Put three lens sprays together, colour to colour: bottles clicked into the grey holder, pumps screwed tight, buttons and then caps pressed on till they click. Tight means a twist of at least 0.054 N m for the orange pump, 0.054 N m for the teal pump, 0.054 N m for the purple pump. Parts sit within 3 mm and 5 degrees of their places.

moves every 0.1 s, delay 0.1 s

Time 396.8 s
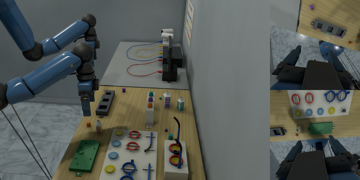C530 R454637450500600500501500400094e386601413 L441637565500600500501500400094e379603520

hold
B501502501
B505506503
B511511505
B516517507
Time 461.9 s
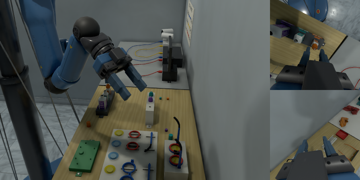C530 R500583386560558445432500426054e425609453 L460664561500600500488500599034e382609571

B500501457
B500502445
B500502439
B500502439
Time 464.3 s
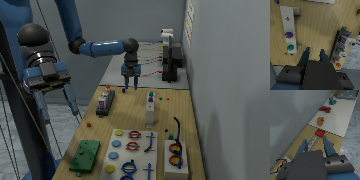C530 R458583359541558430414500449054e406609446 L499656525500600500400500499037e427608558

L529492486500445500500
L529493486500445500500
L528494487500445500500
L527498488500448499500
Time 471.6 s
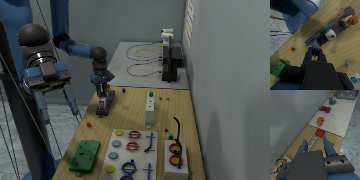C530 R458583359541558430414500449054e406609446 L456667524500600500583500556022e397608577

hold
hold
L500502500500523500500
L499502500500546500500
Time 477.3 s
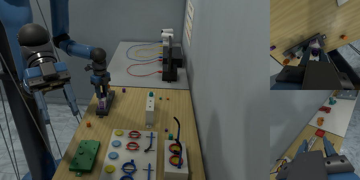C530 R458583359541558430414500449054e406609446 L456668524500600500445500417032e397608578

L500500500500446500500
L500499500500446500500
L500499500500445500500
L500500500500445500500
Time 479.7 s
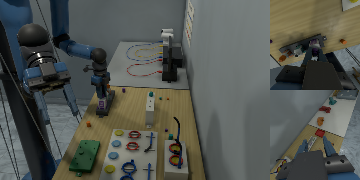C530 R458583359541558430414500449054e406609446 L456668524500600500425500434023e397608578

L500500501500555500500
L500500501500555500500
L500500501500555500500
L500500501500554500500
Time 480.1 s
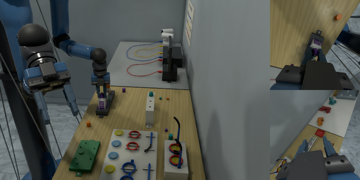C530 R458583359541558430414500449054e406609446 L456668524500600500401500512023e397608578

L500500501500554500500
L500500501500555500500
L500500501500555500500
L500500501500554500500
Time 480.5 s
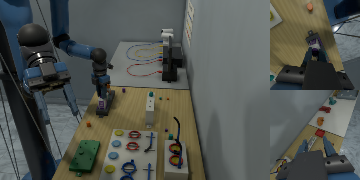C530 R458583359541558430414500449054e406609446 L456669524500600500442500581023e397608578

L499501500500554500500
L499501500500555500500
L499501501500556500500
L499500501500551500500
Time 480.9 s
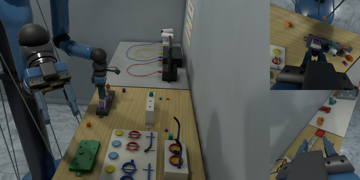C530 R458583359541558430414500449054e406609446 L456669524500600500510500599023e397608578

L499500501500532500500
hold
hold
hold
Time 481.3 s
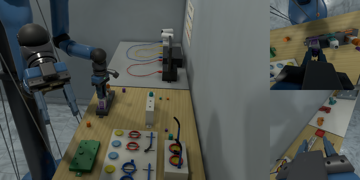C530 R458583359541558430414500449054e406609446 L456669524500600500547500588023e397608578

L501500500500500500511
hold
hold
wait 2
L500500500
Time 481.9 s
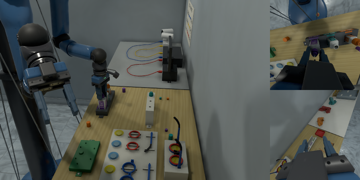C530 R458583359541558430414500449054e406609446 L456669524500600500547500588034e397608578

hold
hold
L499489500500500500507
L500478500500499500500
L504471501500494500500
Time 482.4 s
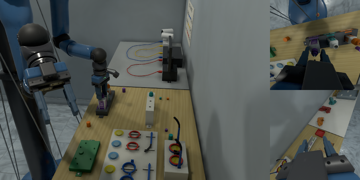C530 R458583359541558430414500449054e406609446 L456667524500600500547500588041e397608578

L510469501500487500500
L517473501500474500500
L525479501500462500500
L531485501501453501500
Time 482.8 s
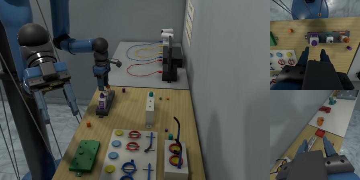C530 R458583359541558430414500449054e406609446 L462653524500600499519501598041e401609573

L535490502501447501500
L537493502500444500500
L537495502500443499500
L536497502501444500500
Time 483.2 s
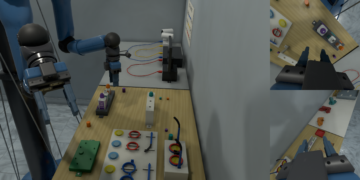C530 R458583359541558430414500449054e406609446 L477649525500600499442500581041e412610564

L536498502500444500500
L537499502500444500500
L537499502500444500500
L536499502501443500500
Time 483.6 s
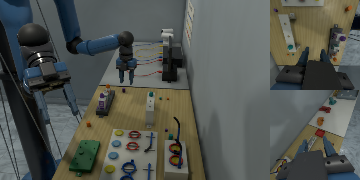C530 R458583359541558430414500449054e406609446 L491649526499600499402500519041e422609560

L536500502501443499500
L537502502500443499500
L536505503500445500500
L533508503500449500500
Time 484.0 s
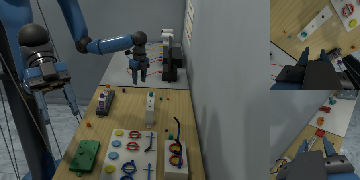C530 R458583359541558430414500449054e406609446 L510649527500600500429500430041e438605555

L528512502500455499500
L521516501500466499500
L514517500500478500500
L507513500500488500500
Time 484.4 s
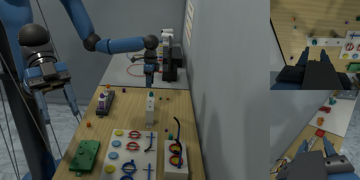C530 R458583359541558430414500449054e406609446 L521656528500600500481500402041e446602553

L502508500
hold
hold
hold
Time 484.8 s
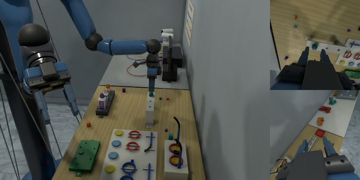C530 R458583359541558430414500449054e406609446 L522659527500600500488500401041e447602553

hold
hold
L499507501
L499515501
L499518501
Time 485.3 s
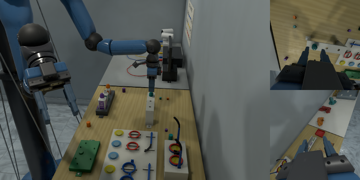C530 R458583359541558430414500449054e406609446 L522661528500600500488500401041e446602553

L500517501
L500514501
L500510500
hold
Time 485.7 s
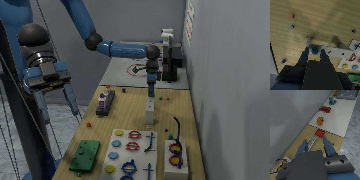C530 R458583359541558430414500449054e406609446 L522668528500600500488500401041e447602553

hold
L500500500500500499474
hold
hold
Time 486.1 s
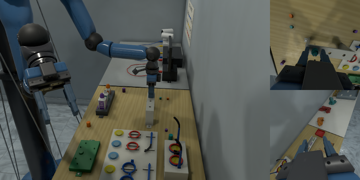C530 R458583359541558430414500449054e406609446 L522669528501600500488500401041e446602553

hold
hold
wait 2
L499499500500500500491
hold
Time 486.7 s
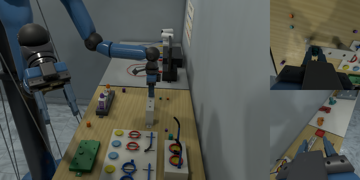C530 R458583359541558430414500449054e406609446 L522669528501600500488500401022e446602553

L500500500
hold
hold
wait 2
L500490500
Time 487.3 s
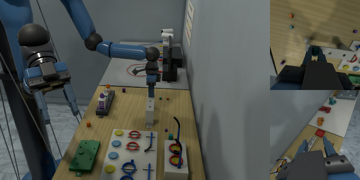C530 R458583359541558430414500449054e406609446 L522669528501600500488500401022e446602553

L500479500
L500469500
L499462500
L499462500500499501500
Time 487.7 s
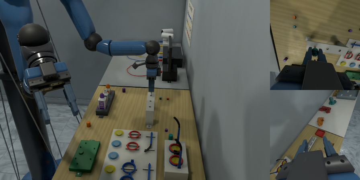C530 R458583359541558430414500449054e406609446 L522656528501600500488500401022e446602553

L497468501500497501500
L488477503500486500500
L477486505500473500500
L466492508500461501500
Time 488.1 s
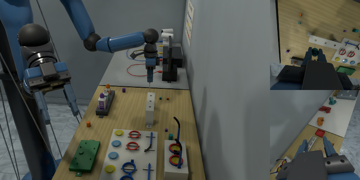C530 R458583359541558430414500449054e406609446 L517645529501600500510500400022e442604554

L458496510500452501500
L455498510500449500500
L455498510500448500500
L456498510500448501500
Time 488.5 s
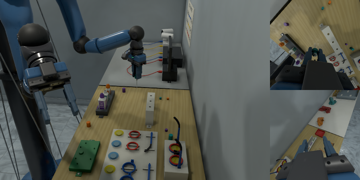C530 R458583359541558430414500449054e406609446 L498644533501600500575499434022e425609559

L457499510500448501500
L456499510500448501500
L456499510500448500500
L457498510500449500500
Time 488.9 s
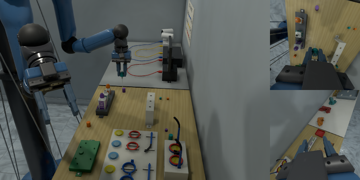C530 R458583359541558430414500449054e406609446 L478643538500600500600500508022e408610566

L458497509500451501500
L463498508500457501500
L470499507500464500500
L479499505500474500500
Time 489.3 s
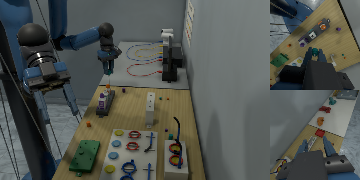C530 R457583359541558430414500449054e406609446 L462642542500600500574500567022e392607573

L487499503500483501500
L494500501500492501500
hold
L500500500
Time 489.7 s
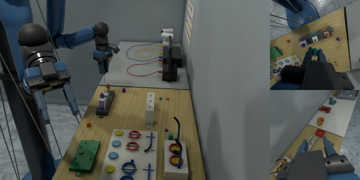C530 R458583359541558430414500449054e406609446 L458642542500600500563500578022e389607575

hold
R500500500
R500505500e500505500 L500505500e499505501
R500512500e500512500 L500512500e499512501
R500515500e500516499 L500515500e500516500
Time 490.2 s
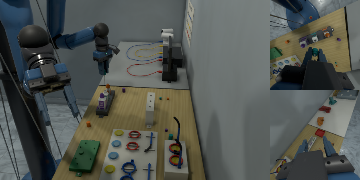C530 R458585359541558430414500449054e406609446 L458644543500600500563500578022e389607575

R500512500e501514499 L500512500e500514500
R500505500 L500506500
hold
hold
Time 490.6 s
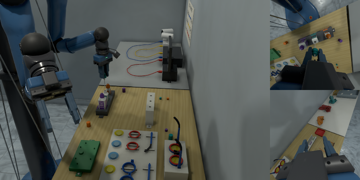C530 R458589359541558430414500449054e406615445 L458648542499600500563500578022e389612575

hold
hold
L500504500
L500508500
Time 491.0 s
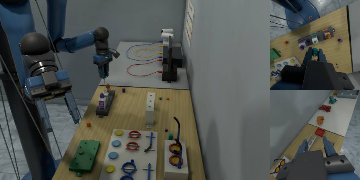C530 R458589359541558430414500449054e406615446 L458649543499600500563500578022e389612575

L500507500
L500504500
L500502500
hold
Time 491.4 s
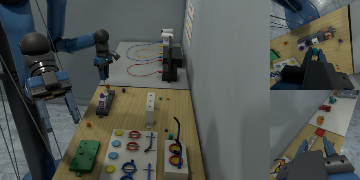C530 R458589359541558430414500449054e406615446 L458651543499600500563500578022e388612575

hold
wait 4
L500508501
L500518501
L499525500
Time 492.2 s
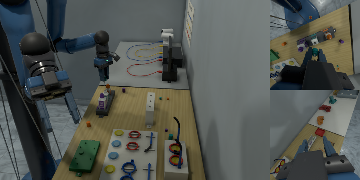C530 R458589359541558430414500449054e406615446 L458655543499600500563500578022e388612576

L500529500
L500527500
L500521500
L499515500
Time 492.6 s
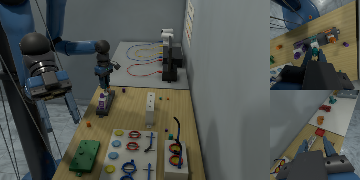C530 R458589359541558430414500449054e406615446 L458666543499600500563500578022e386611576

L499511500
L500509500
L500508500
hold
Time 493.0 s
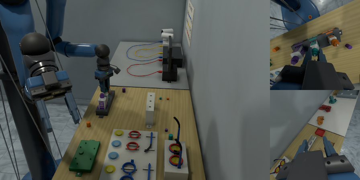C530 R458589359541558430414500449054e406615446 L458671543500600500563500578022e386611576

L500502500
hold
hold
L500502500500523500500
L500502500500546500500
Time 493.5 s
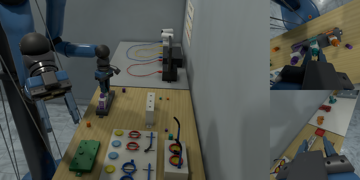C530 R457589359541558430414500449054e406615446 L458671543500600500567500575022e386611576

L500502500500553500500
L500502500500554500500
L500502500500555500500
L500502500500555500500
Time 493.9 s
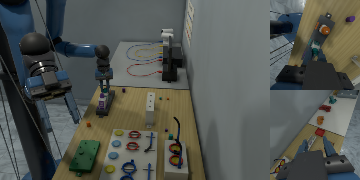C530 R458589359541558430414500449054e406615446 L458671543500600501600500504022e386611577

L500502500500555500500
L500502500500555500500
L500502500500555500500
L500502500500555500500
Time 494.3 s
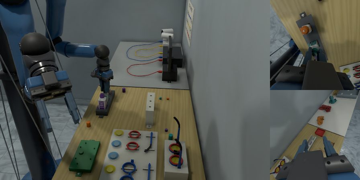C530 R458589359541558430414500449054e406615446 L458671543500600501570500429022e386611577

L500502500500555501500
L500502500500555501500
L499502501500555500500
L499502501500555500500
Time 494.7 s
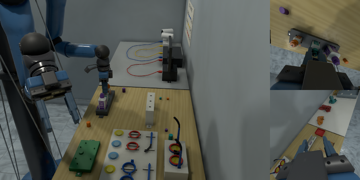C530 R458589359541558430414500449054e406615446 L458671543501600500485500401022e386611577

L500502500500555500500
L500502500500555500500
L500502501500555500500
L500502501500555500500
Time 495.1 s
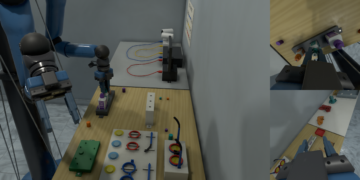C530 R458589359541558430414500449054e406615446 L458671543501600499417500444022e386611577

L500502501501555500500
L500502501500555500500
L500502501500555500500
L500502501500555500500
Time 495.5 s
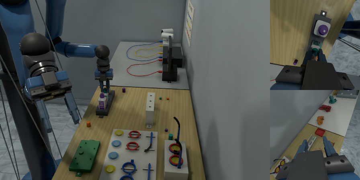C530 R458589359541558430414500449054e406615446 L458671542500600499403500524022e386611576

L500502501500555500500
L500502501501555500500
L500502501500555500500
L500502501500555500500
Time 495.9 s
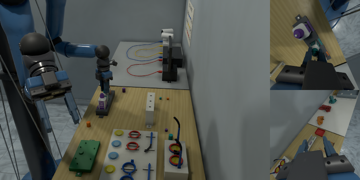C530 R458589359541558430414500449054e406615446 L458671543500600500452500588022e386611576

L500502501500555500500
L500502501500551500500
L500501500500531500500
L500501500500511500500
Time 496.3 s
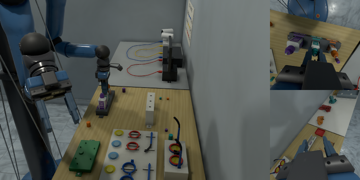C530 R458589359541558430414500449054e406615446 L458671543500600500517500599022e386611576

hold
hold
L500501500500500500510
hold
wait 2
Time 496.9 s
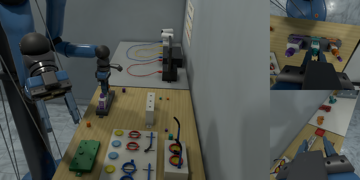C530 R458589359541558430414500449054e406615446 L458671543499600500519500598024e386611576

hold
hold
L500500500500497500500
L500500500500477500500
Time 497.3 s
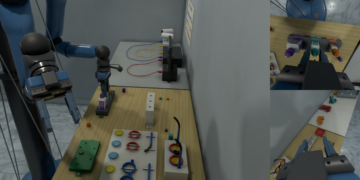C530 R458589359541558430414500449054e406615446 L458672543499600500518500598032e386611576

L500500500500456500500
L500499501500448500500
L500499501500446500500
L500500500500445500500
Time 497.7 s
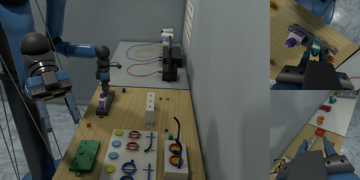C530 R458589359541558430414500449054e406615446 L458672543500600500456500590032e386611576

L500500499501445500500
L500500500501446500500
L500500500500446500500
L500500500500445500500
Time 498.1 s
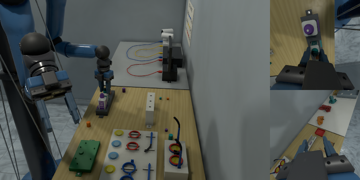C530 R458589359541558430414500449054e406615446 L458672543500600500407500537032e386611576

L500499500500445500500
L500499500500446500500
L500500500500446500500
L500500500500446500500
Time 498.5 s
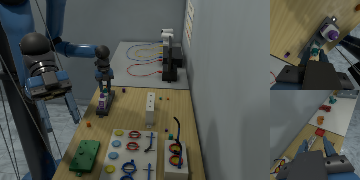C530 R458589359541558430414500449054e406615446 L458672543500600500415500447032e386611576

L500500500500445500500
L500500500500445500500
L500500500500446500500
L500499500500446500500
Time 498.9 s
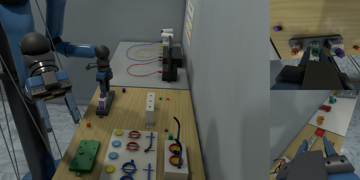C530 R458589359541558430414500449054e406615446 L458672543500600500482500402032e386611577

L500499500500445500500
L500500500500445500500
L500500500500446500500
L500500500500446500500
